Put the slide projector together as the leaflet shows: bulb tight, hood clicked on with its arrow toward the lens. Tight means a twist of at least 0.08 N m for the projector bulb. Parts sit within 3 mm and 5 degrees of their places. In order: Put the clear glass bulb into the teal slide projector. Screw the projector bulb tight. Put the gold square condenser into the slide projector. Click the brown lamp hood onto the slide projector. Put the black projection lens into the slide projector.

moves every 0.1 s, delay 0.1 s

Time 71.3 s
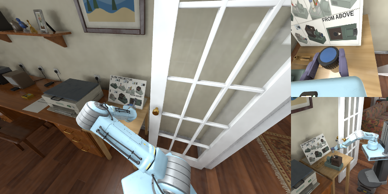C539 R470654416496546589599517496048e453569320 E475539

R475493509486493510500
R479497507488494508500
R481497507489495508500e525485515
R481497506490495508500e515493510
R481499506490495507500e508498508
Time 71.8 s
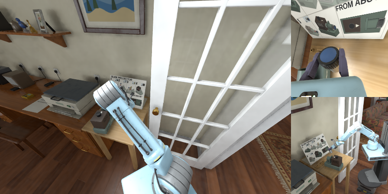C539 R459651420480562576595530501048e466558328 E475539

R483500506490496507500e505501508
R483500505490496507500e504503508
R484500505490496507500e504504508
R483500505490495507500e503505509
R481500506489495507500e502508511
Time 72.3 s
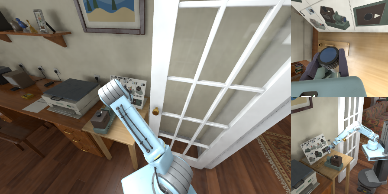C539 R449651424464571560590544502048e469559333 E475539

R479501507488495508500e502511513
R477503507487495509500e502514515
R475503507485494510500e502519519
R468506510481492513500e501531526
R464511511479491515500e502542532
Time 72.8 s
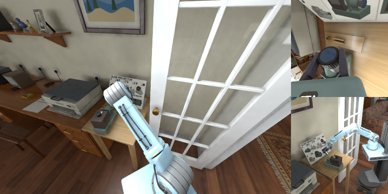C539 R435652429445576534581559498048e470569343 E475539

R467517507481491513500e502545530
R474519501485493510500e500541522
R484518497491496507500e497529511
R492515496496499504500e494518503
R497508496499500502500e494509500
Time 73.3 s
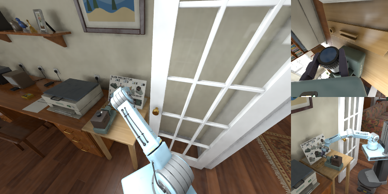C539 R423661429431572510571570491048e469587352 E475539

R498504497e495505499
Re496503498
hold
hold
hold
R500499499499500500500
